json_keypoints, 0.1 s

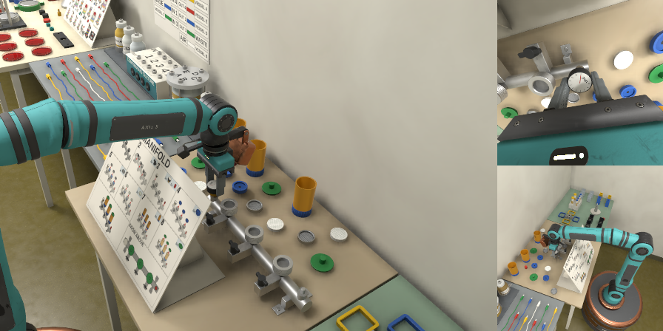R 496 -390 96, 1 0 -100, 70 72 0, 41. Base. Camera -437 -615 901, 79 12 -61, 19 -98 5
{"arm": {"points": [495.8, -389.2, 216.0, 475.3, -411.4, 95.9, 517.6, -367.9, 96.0]}, "base": [0.0, 0.0, 0.000]}

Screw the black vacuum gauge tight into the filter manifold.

{"arm": {"points": [495.6, -387.5, 215.6, 467.4, -392.7, 95.7, 523.1, -381.7, 95.5]}, "base": [-0.1, 0.0, 0.001]}
